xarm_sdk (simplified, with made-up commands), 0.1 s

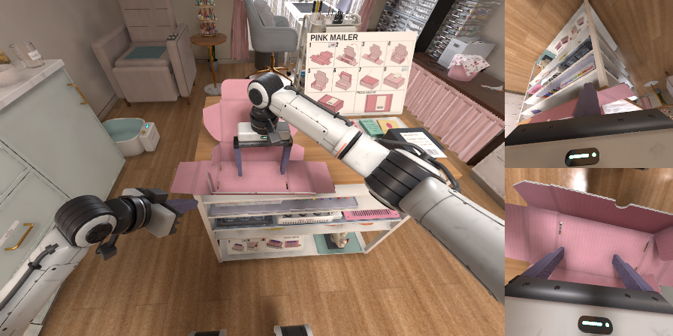R 557 -54 715, 1 0 -100, -1 100 0, 120. L 452 146 704, 56 -37 -74, 56 83 0, 0. Base. Head -3 48. Camera 147 -4 1182, 67 -4 -74, -5 -100 0
right.set_servo_cartesian([556.6, -53.6, 714.9, 180.0, 0.4, -179.6])
right.set_gripper_position(795)
left.set_servo_cartesian([452.2, 145.9, 704.5, -180.0, 42.0, 146.1])
left.set_gripper_position(0)
base.move(0.0, 0.0, 0.0)
head.move(-3.0, 48.0)

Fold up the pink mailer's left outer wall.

right.set_servo_cartesian([555.6, -54.5, 705.9, 179.9, 0.2, -179.3])
right.set_gripper_position(796)
left.set_servo_cartesian([477.5, 140.4, 684.2, -180.1, 42.0, 154.2])
left.set_gripper_position(3)
base.move(0.1, 0.0, 0.0)
